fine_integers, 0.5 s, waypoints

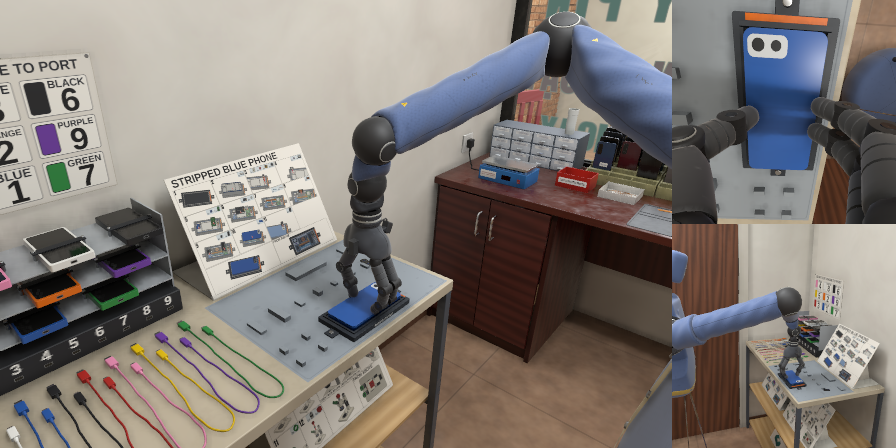R 719 -63 45, -1 -1 -100, -99 -11 1, 54, tips 0 -38 176, 15 38 178, -15 38 178. Base. Camera 84 557 636, 69 -58 -42, -65 -76 -1
71908,-6329,4545,23267,-20928,-72,5371,0,-3846,17638,1517,3770,17831,-1517,3780,17827,0,0,0

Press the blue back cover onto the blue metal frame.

71864,-6334,3602,23270,-20922,-86,3917,0,-3083,17470,1517,3146,17731,-1517,3157,17728,0,0,2
